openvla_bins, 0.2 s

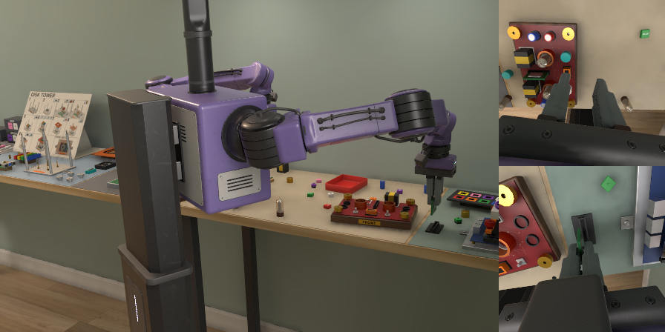R 490 89 1461, 6 96 28, 86 10 -51, 8. L 41 -78 1771, 5 96 28, 76 14 -63, 32. Base. Camera 600, -5 -96 -28

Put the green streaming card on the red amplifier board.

104 109 145 128 122 127 0 128 128 128 128 128 128 87 128 128 128
